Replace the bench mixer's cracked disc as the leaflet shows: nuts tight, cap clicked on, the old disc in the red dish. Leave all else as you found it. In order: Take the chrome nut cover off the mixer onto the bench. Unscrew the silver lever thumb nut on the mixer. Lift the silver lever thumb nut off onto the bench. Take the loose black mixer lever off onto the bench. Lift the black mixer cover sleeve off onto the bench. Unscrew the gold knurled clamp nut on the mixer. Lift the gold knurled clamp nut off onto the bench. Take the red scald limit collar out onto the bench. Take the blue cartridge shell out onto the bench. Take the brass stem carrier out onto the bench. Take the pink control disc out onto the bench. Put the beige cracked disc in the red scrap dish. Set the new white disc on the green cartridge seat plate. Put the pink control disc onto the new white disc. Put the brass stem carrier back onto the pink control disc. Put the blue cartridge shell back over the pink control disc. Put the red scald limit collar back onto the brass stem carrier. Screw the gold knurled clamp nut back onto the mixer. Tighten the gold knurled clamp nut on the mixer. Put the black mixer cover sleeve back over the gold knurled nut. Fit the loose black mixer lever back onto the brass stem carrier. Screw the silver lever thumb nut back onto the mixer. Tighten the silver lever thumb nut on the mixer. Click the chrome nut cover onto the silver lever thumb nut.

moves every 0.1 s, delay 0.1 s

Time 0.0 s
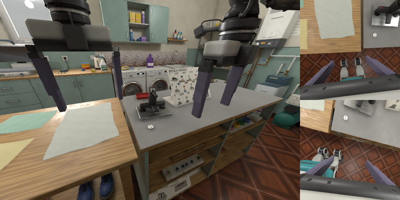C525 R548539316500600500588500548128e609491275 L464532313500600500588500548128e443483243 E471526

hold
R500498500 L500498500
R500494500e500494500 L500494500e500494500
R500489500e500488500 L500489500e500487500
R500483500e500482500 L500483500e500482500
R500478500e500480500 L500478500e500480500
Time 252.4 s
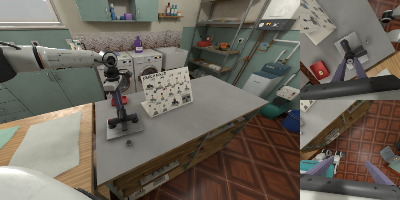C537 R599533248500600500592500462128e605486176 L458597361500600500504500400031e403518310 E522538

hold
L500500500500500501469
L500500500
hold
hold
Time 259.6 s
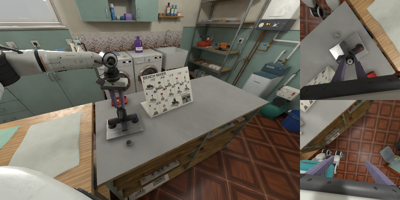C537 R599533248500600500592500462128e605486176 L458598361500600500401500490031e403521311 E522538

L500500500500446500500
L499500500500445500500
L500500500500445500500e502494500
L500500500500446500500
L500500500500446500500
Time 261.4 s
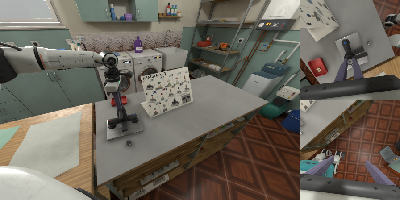C537 R599534249500600500592500462128e606486176 L458598361499600501506501400019e403519311 E522538

L500500500499547500500
L500500500500554500500
L500500500500554499500
L500500500500555499500e499502500
L500500500500555500500
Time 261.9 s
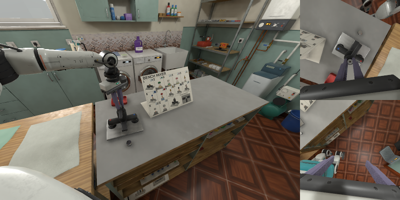C537 R599534249500600500592500462128e606486176 L458598361500600500428500431019e403521311 E522538

L501500500500554500500
L501500500500554500500
L500500500500555499500
L500500500499555499500e499502500
L500500500499554500500
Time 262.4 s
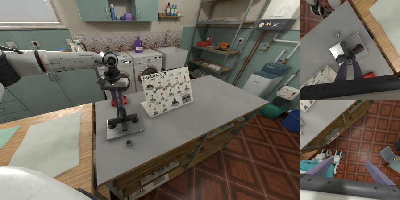C537 R599533249500600500592500462128e605486176 L458598361500600500404500527019e402523311 E522538

L501500500500554500500
L500500499500555500500
L500500499500555499500e499502500
L500500500499555500500
L500500500499554500500
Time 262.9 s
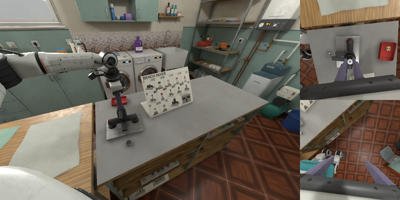C537 R599534248500600500592500462128e606486176 L458598361500600500475500597019e402524311 E522538

L500500499499554500500
L500500499500555500500e500500500
L500500499500555500500
L500500499499554500500
L500500499499554500500
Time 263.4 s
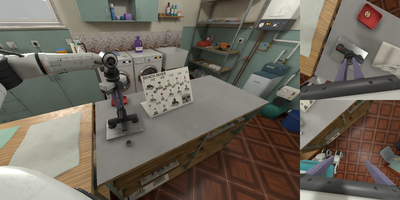C537 R599534248500600500592500462128e606486176 L458598361500600501571500571019e401526311 E522538

L500500499499555500500e501501501
L500500499499555500500
L500500500500555500500
L500500500500554500500
L500500500500550500512e500500500
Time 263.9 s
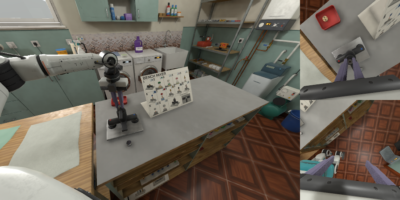C537 R599534249500600500592500462128e606486176 L458598361500600500597500475019e401527312 E522538

L500500500500531500500
L500500500500511500500
hold
hold
hold
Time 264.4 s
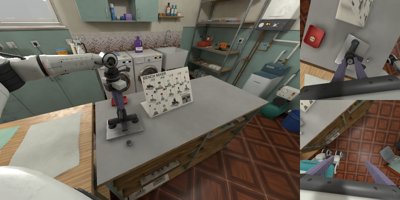C537 R599534249500600500592500462128e606486176 L458598361500600500580500440031e401527312 E522538

L500500500500477500500
L500500500500454500500
L500500500500446500500e501497500
L500500500500446500500
L500500500500445500500
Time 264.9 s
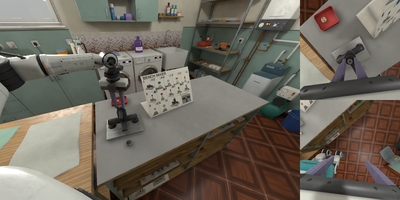C537 R599534249500600500592500462128e605486176 L458598361500600500599500512031e402526312 E522538

L500500500500445500500e501496500
L500500500500446500500
L500500500500446500500
L500500500500445500500
L500500500500445500500e500496499
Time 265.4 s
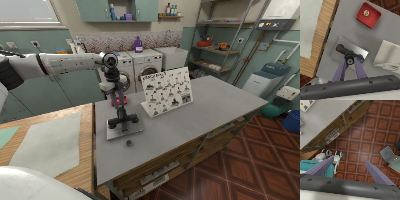C537 R599534249500600500592500462128e606486176 L458598361500600500540500592031e402525312 E522538

L501500500500446500500
L501500500500446500500
L500500500500446500500
L499500500500445500500e500496499
L500500500501445500500
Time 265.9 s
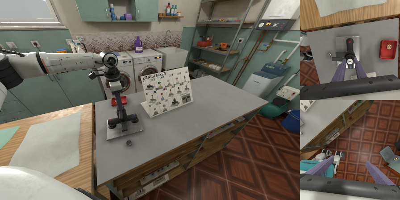C537 R599534248500600500592500462128e606486176 L458598361500600499441501581031e402524311 E522538

L501500500501446500500
L500500499500446500500
L499500500500445500500e501495499
L499500500500445500500
L500499500500446500500
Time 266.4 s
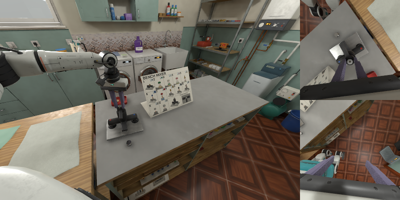C537 R599533248500600500592500462128e605486176 L458598361500600500401500490031e402521311 E522538

L500500500500446500500
L500500501500445500500e502495500
L500500500500445500500
L500500500500446500500
L500500500500446500500
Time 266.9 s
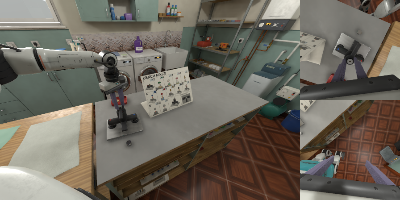C537 R599533249500600500592500462128e605486176 L458598361500600500458501409031e402520311 E522538

L500500500500449500500e503494500
L500500500500469500500
L500500500500489500500
hold
L500500500499500500469
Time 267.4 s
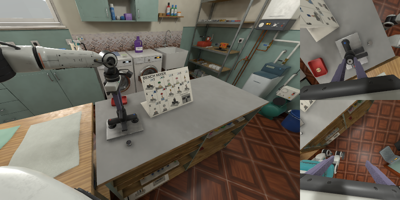C537 R599533248500600500592500462128e605486176 L458598361500600501507501400031e403518310 E522538

hold
hold
hold
hold
hold
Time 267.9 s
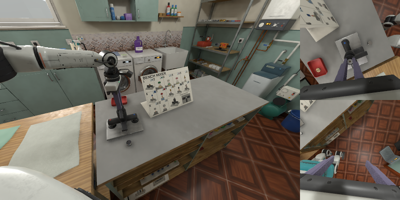C537 R599533249500600500592500462128e605486176 L458598361500600500506500400019e403518311 E522538

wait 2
L500500500500524500500
L500500500500547500500
L500500500500554500500
L500500500500554500500
L500500500500554500500e499501500
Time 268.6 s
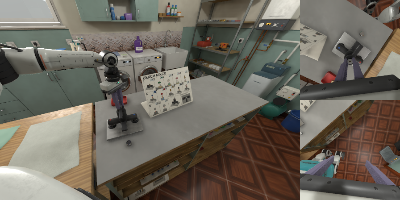C537 R599533249500600500592500462128e605486176 L458598361500600500435500424019e403521311 E522538

L500500500500554499500
L500500500500555499500
L500500500500555500500
L500500499500554500500e500501500
L500500499500554500500
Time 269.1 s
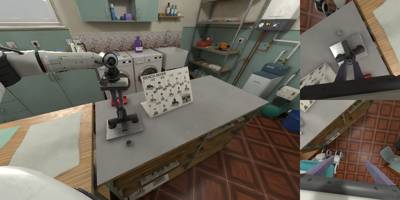C537 R599534249500600500592500462128e606486176 L458598361500600500401500517019e402522311 E522538

L500500499500555499500
L500500500499555499500
L501500500499554500500e501501501
L501500499499554500500
L501500499500555500500
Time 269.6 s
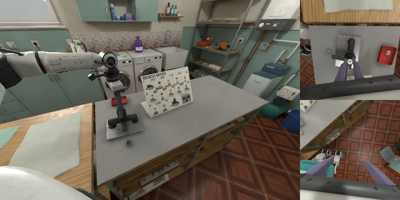C537 R599533249500600500592500462128e605486176 L458598361500600500464500593019e402524311 E522538

L500500499499555500500
L500500499499554500500e501501501
L500500499499554500500
L500500499499555500500
L500500499499555500500
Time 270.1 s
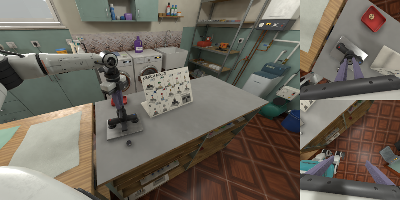C537 R599534248500600500592500462128e606486176 L458598361500600500563500578019e402525311 E522538

L500500499499554500500e500500500
L500500499499554500500
L500500499499555500500
L500500500499555500500
L500500500500554500500e500500500
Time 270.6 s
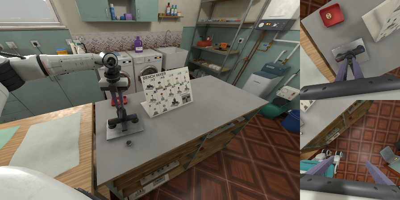C537 R599534248500600500592500462128e606486176 L458598361500600500599500485019e402527312 E522538

L500500499500550500512
L500500500500532500500
hold
hold
hold
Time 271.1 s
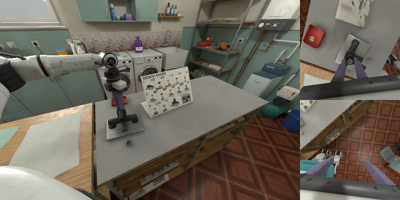C537 R599534249500600500592500462128e606486176 L458598361500600500581500441031e401527312 E522538

hold
L500500500500477500500
L500500500500454500500
L500500500500446500500e501497500
L499500500500446500500
L500500500500445500500
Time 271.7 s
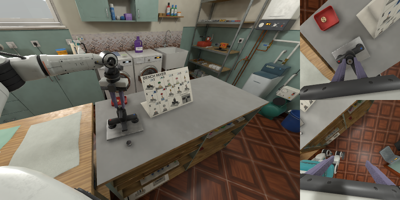C537 R599534249500600500592500462128e605486176 L458598361500600500599500512031e401526312 E522538

L500500500500445500500
L500500500500446500500e501496500
L500500500500446500500
L500500500500445500500
L500500500500445500500e501497500
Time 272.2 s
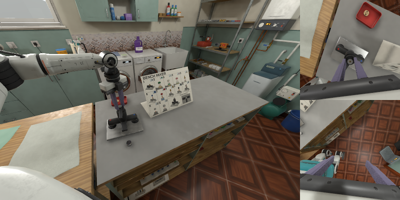C537 R599534249500600500592500462128e605486176 L458599361500600500539500592031e402525311 E522538

L500500500500446500500
L500500500500446500500
L500500500500445500500e501497500
L500500500500445500500
L500500500500446500500
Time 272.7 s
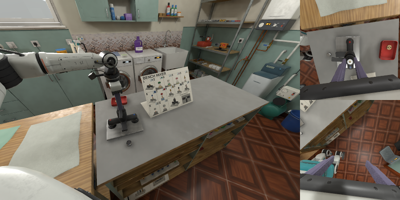C537 R599534249500600500592500462128e606486176 L458598361500600500440501580031e402524311 E522538

L500500500500446500500e501497500
L500500500500446500500
L501500500500446501500
L500500500500445501500e502495500
L500500500501445500500
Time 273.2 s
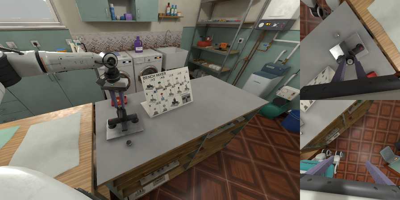C537 R599534248500600500592500462128e605486176 L458599361500600500401500490031e403522311 E522538

L500500500501446500500
L499500500500446500500
L500500501500445500500e502493499
L500500500500445500500
L500499500500446500500
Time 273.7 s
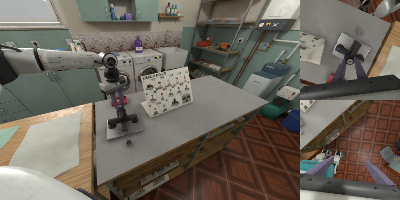C537 R599533249500600500592500462128e605486176 L458598361500600501459501409031e403520311 E522538

L500500500500449500500
L500500500500468500500
L500500500
hold
L500500500499500500469
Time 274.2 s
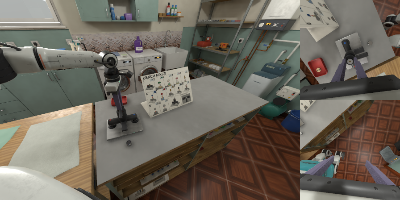C537 R599533249500600500592500462128e605486176 L458598361500600501506501400031e403519311 E522538

hold
hold
hold
hold
hold
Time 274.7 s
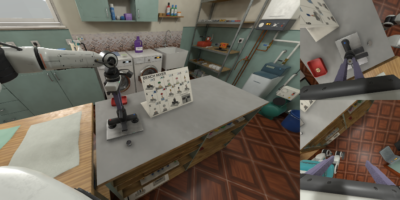C537 R599533249500600500592500462128e605486176 L458598361500600500507500400019e403519311 E522538

hold
hold
L500500500500521500500
L500500500500542500500
L500500500500548500500e499502500
L500500500500548500500
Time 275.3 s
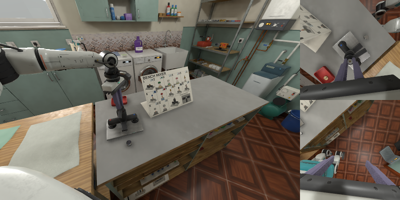C537 R599533248500600500592500462128e605486176 L458598361500600500458500409019e403520311 E522538

L500500500500549500500
L500500500500549499500e498502499
L500500500500549499500
L500500500500549500500
L500500500500549500500
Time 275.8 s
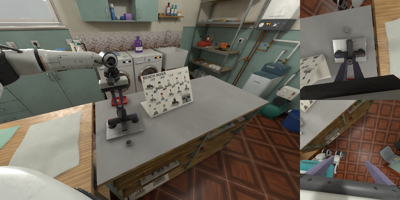C537 R599533248500600500592500462128e605486176 L458598361500600500402500480019e403522311 E522538

L500500500500549500500e499501500
L500500500500549499500
L500500500500549500500
L500500500500548500500
L500500500499548500500
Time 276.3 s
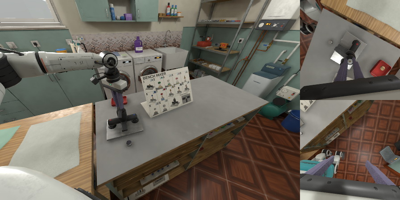C537 R599534248500600500592500462128e606486176 L458599361500600500425500566019e402524311 E522538

L500500500499549500500e500501500
L500500499500548500500
L500500499500542500500
L500500500499535500500
L500500500499532500500
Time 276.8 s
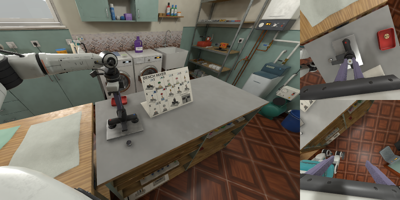C537 R599534249500600500592500462128e606486176 L458599361500600500498500600019e402525311 E522538

L500500500500532500500e501497500
L500500499500532500500
L500500500500532500500
L500500500500532500500
L500500500500532500500
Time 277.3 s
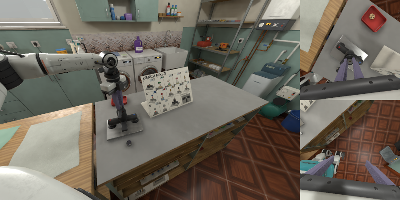C537 R599534249500600500592500462128e606486176 L458599361500600500555500584019e402525311 E522538

L500500500500533500500
L500500500500532500500
L500500500500524500500
L500500500500489500500
hold
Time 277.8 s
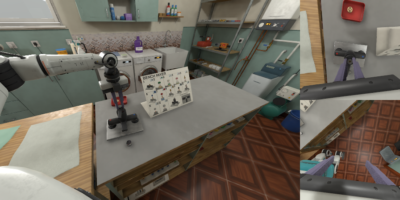C537 R599534249500600500592500462128e606486176 L458599361500600500578500563020e401526312 E522538

hold
hold
hold
L500500500500512500500
L500500500500524500500
L500500500500529500500
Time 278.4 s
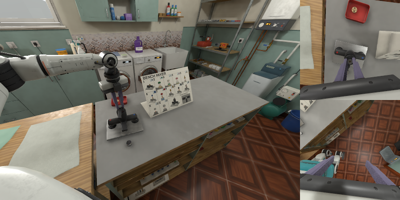C537 R599534249500600500592500462128e606486176 L458599361500600500584500555020e401527311 E522538

L500500500500530500500e501497500
L500500500500530500500
L500500500500530500500
L500500500500529500500
L500500500500526500500
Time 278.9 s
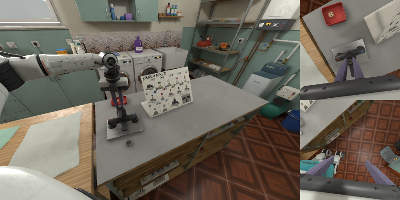C537 R599533249500600500592500462128e606486176 L458598361500600500600500501019e401527312 E522538

L500500500500516500500
L500500500500507500500
hold
hold
L500500499500502500515
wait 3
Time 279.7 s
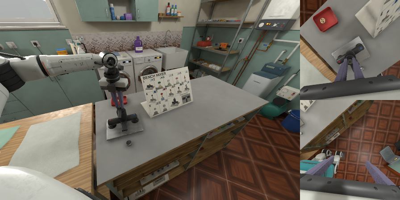C537 R599533248500600500592500462128e605486176 L458598361500600500599500488019e401527311 E522538

L500500500
hold
L500494500500500500511
L500484500500499500500
L502476494500497500500
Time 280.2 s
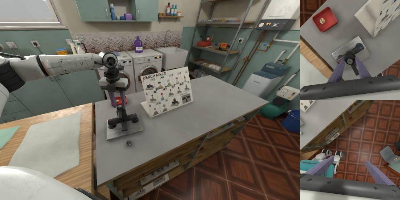C537 R599533248500600500592500462128e605486176 L458597360500600500599500487045e401526311 E522538

L506471485500494500500
L511478473500491500500
L516492461500489500500
L518508456499488500500e494497495
L518521456499488500500
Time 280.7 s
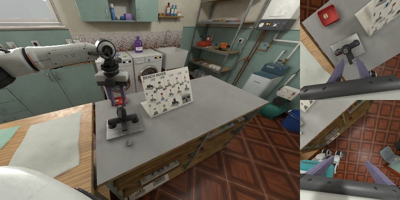C537 R599533249500600500592500462128e605486176 L464587347500600501600500502045e398523309 E522538

L516531460500487500500
L514539465500487500500
L511544472499489499500
L508549480499491499500
L505550488499493499500e507514507
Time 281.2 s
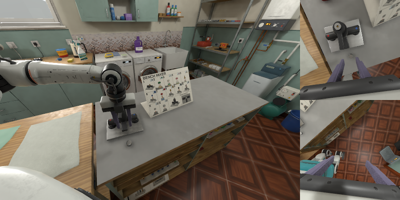C537 R599534249500600500592500462128e605486176 L471607328500600501597500525045e399529311 E522538

L503549494500495500500e509513508
L501541498e508513507
L500530500
L499517501500500499500
L500507500
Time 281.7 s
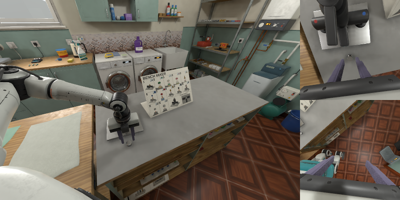C537 R599534248500600500592500462128e606486176 L472630325499600500595500531045e403535314 E522538

hold
hold
hold
L500507501
L499514501
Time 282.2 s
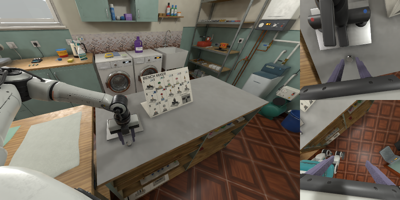C537 R599534249500600500592500462128e606486176 L472631325500600500595500531045e403536314 E522538

L499516500
L500514500
L500508500
hold
hold
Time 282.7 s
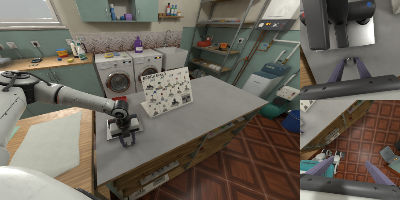C537 R599534249500600500592500462128e606486176 L472637326500600500595500531045e405539315 E522538

L500500500500500500475
hold
hold
hold
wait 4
L500490500
